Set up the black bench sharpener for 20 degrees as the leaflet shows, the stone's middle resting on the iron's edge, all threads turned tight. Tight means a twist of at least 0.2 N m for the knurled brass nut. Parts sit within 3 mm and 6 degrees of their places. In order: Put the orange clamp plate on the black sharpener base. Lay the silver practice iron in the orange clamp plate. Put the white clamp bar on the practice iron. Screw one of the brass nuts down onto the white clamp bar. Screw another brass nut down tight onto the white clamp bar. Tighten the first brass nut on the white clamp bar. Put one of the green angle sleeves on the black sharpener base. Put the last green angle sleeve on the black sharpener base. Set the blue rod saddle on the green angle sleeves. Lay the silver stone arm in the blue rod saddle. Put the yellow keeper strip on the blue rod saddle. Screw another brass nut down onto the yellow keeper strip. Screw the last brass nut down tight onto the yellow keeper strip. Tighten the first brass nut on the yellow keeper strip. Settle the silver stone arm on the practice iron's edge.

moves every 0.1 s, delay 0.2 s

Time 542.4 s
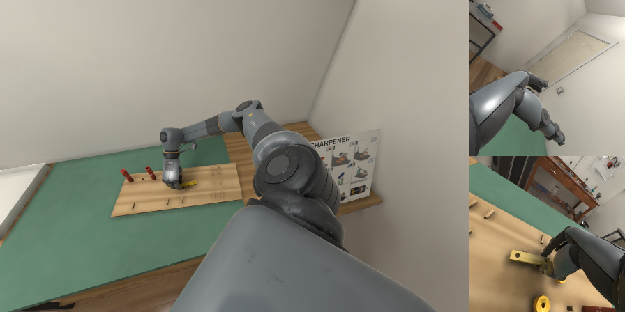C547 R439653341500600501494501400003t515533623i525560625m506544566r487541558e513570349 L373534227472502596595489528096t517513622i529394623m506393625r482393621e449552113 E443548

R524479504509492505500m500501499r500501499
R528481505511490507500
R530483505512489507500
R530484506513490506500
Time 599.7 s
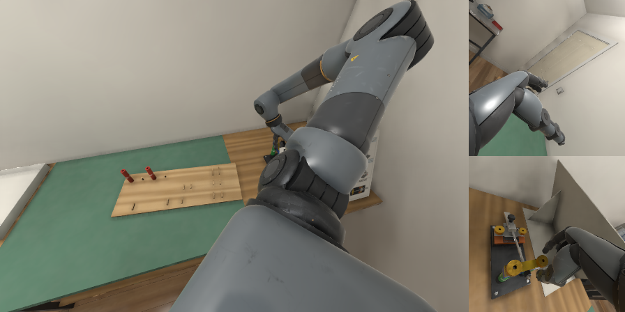C547 R554624374500600500589500454023t517520623i526573625m506544574r487541567e566519329 L373534227472502596595489528096t517513622i529394623m506393625r482393621e449553113 E443548

R478501493i499492499 L499501501
R487501500i499488499
R499500510i499492499
R511500514i500499500
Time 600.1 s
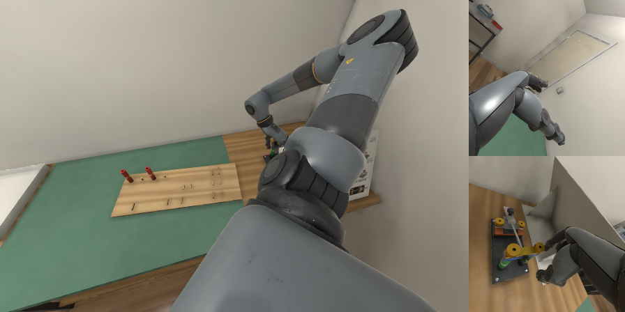C547 R545625372500600500589500454025t517520623i526578625m506544574r487541567e564522332 L373534227472502596595489528096t517513622i529394623m506393625r482393621e448553113 E443548

R520500516i500502501
R524502516i501508502
R524503512i501514503 L503498503
R517503501i502518503 L503498503
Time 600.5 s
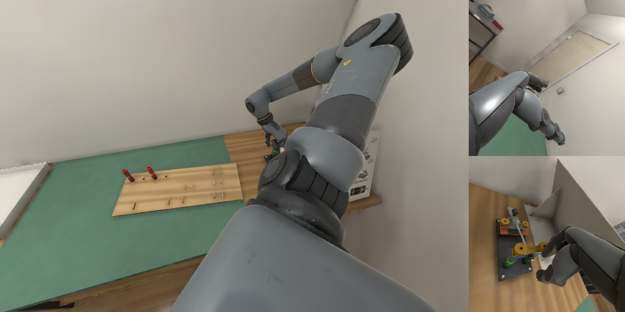C547 R547624377499600500589500454017t517520623i525561622m506544574r487541567e565523333 L373535227472502596595488528096t517513622i529394623m506393625r482393621e450553114 E443548

R504502489i502517502
R489499486i500503500 L500500498
R480499486i500497500 L498501497
R479500487i500494500
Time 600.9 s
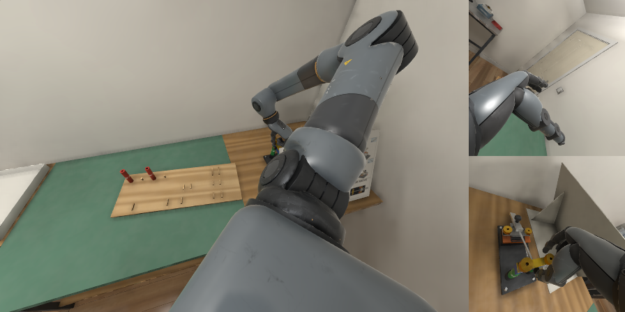C547 R552625378500600500589500454024t517520623i526577625m506544574r487541567e564522331 L373534227472502596595489528096t517513622i529394623m506393625r482393621e448553113 E443548

R480501490i499488499 L499500500
R487500500500499500500i499486499 L499500499
R499500510i499491499
R511500513i500499500 L500500500
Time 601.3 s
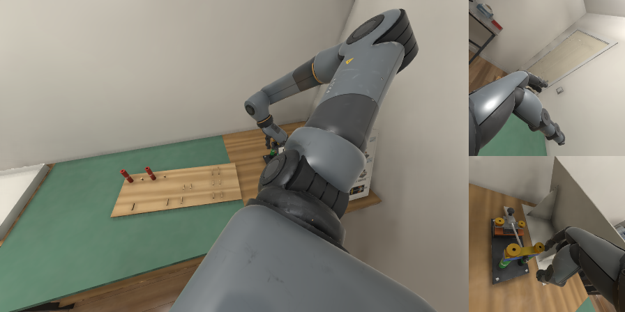C547 R544625372500600500589500454025t517520623i526577625m506544574r487541567e564522332 L373534227472502596595489528096t517513622i529394623m506393625r482393621e448553113 E443548

R520500515i500503500 L501500501
R525501516i501509501
R525503513i501515503 L503499504
R517504502i502519504 L504498504
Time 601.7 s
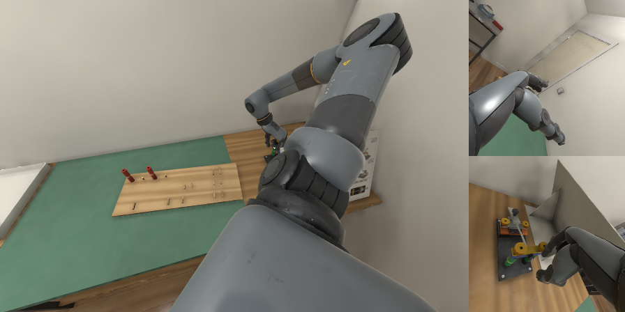C547 R547624377500600500589500455016t517520623i525561622m506544574r487541567e565523333 L373535227472502596595488528096t517513622i529394623m506393625r482393621e450554114 E443548

R507502490500501500500i502518503
R503499486i500502500
R502498487i500496499 L498501496
R503499491i500494499
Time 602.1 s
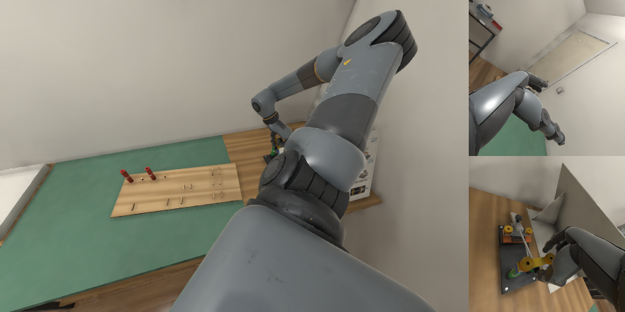C547 R552625378500600500589500454025t517520623i526578626m506544574r487541567e564522331 L373534227472502596595489528096t517513622i529394623m506393625r482393621e448553113 E443548

R504501496
R502501499
R501500499
hold
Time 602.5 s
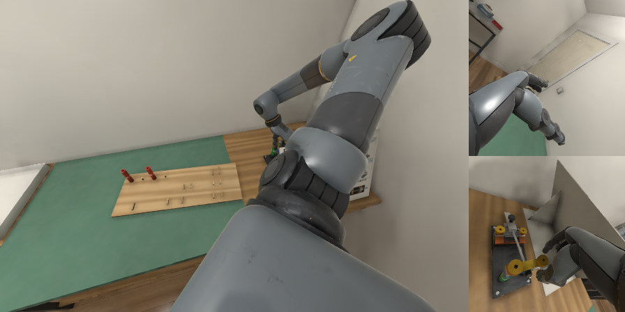C547 R554625374500600500589500454023t517520623i526574625m506544574r487541567e566519330 L373534227472502596595489528096t517513622i529394623m506393625r482393621e449554113 E443548

hold
R500500500
hold
hold
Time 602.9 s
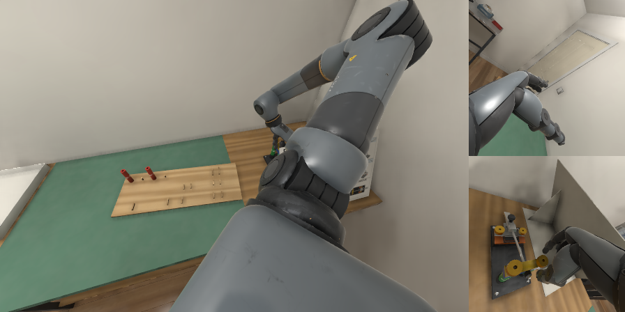C547 R554625374500600500589500454023t517520623i526573625m506544574r487541567e565519330 L373534227472502596595489528096t517513622i529394623m506393625r482393621e449554113 E443548

hold
R500491499e503498496
R500482499e505494492
R500477500
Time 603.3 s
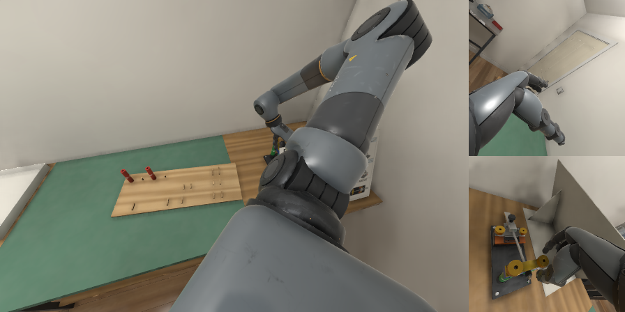C547 R554625374500600500589500454023t517520623i526573625m506544574r487541567e565519329 L373534227472502596595489528096t517513622i529394623m506393625r482393621e449554113 E443548

R500478500
R500486500
hold
hold
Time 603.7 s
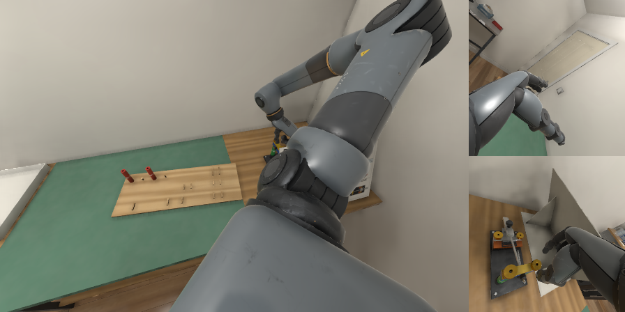C547 R554616374500600500589500454023t517520623i526573625m506544574r487541567e567516326 L373535227472502596595489528096t517513622i529394623m506393625r482393621e449554113 E443548

hold
hold
Rt500496501i500505501m500500504
Rt500487502i501513502m500505522
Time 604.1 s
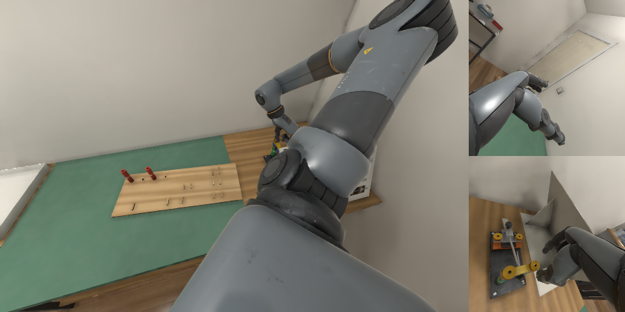C547 R554615374500600500589500454023t517520623i526573625m506544574r487541567e567515325 L373535227472502596595489528096t517513622i529394623m506393625r482393621e449554113 E443548

Rt500476500i502524500m500529543
Rt500473498i502524499m500552544
Rt500480497m500553527
Ri501510497m500538507
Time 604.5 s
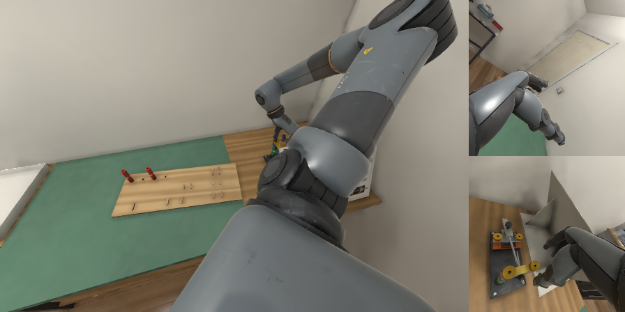C547 R554615374500600500589500454056t517503625i528592626m506557609r487541567e567515325 L373535227472502596595489528096t517513622i529394623m506393625r482393621e449554113 E443548

Rm500518500
Rm500508499
R500499500t500502500i500499500m500497499
R500496500t500507502i499494500m500490500
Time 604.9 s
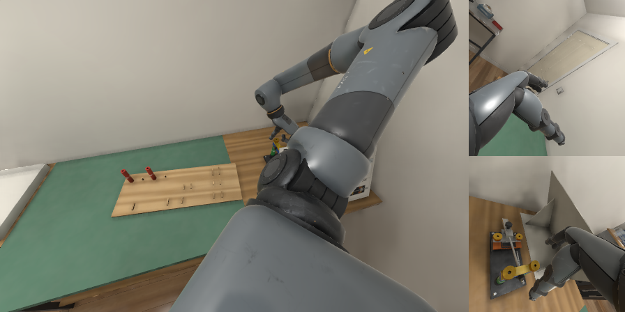C547 R554615374500600500589500454096t517488622i529603625m506606625r487541567e567515325 L373535227472502596595489528096t517513622i529394623m506393625r482393621e449554113 E443548

R500492500t500512502i499490500m500488500
R500490500t500516501i499492499m500487500
R500490500t500512500i499492499m500488500
R500496500500501500500t500509499i499490499m500488500
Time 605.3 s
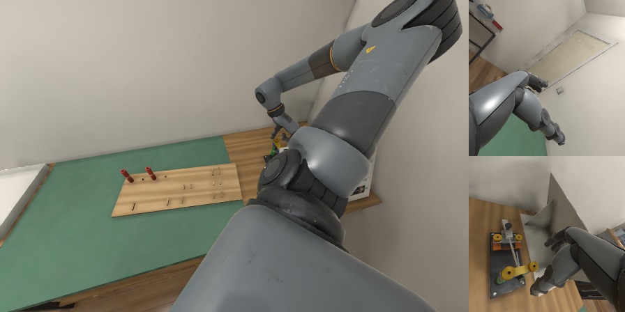C547 R554613374500600500589500454081t517497624i528593625m506596625r487541567e567514324 L373535227472502596595489528096t517513622i529394623m506393625r482393621e449554113 E443548

R500502501500502500500t500509500i499489500m500488500
R500507502500502500500t500512500i499488500m500488500
R500509503500502500500t500511500i499493500m500495500
R500510502500502500500t500508500i500495500m500495500
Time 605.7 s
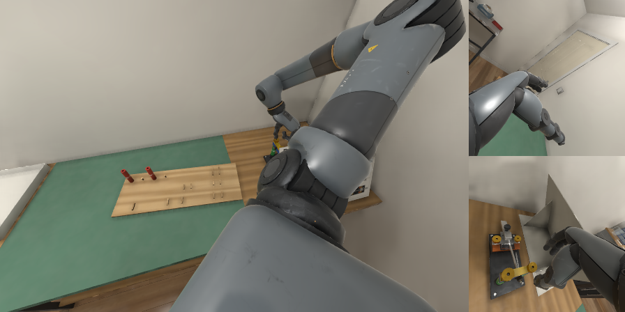C547 R554612374500600500588500452054t517510624i527581625m506580625r487541567e568514324 L373535227472502596595489528096t517513622i529394623m506393625r482393621e449554113 E443548

R500510501500502500500t500502500i500496500m500497500
R500510500500502500500t500498500i500500501m500499500
R501509500t500503500i500498500m500498500r500500499
R500510501t500502500m500499500r500499500
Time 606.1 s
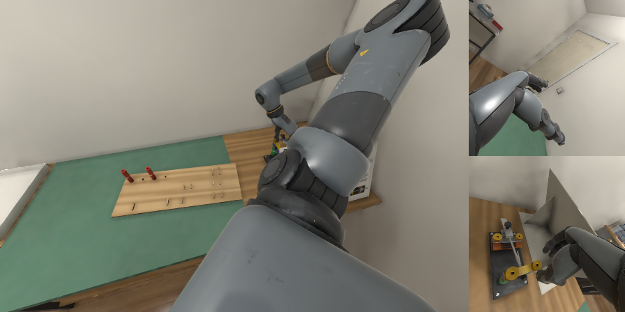C547 R554616375500600500587500450039t517519624i526574625m506574625r487541567e567516326 L373535227472502596595489528096t517513622i529394623m506393625r482393621e449554113 E443548

R500510501t500504499i500496499m500498499
R500509500500501500500t500501500i500499500m500500499
R500509500m500501500
R500509500i500501500m500501501r500501500
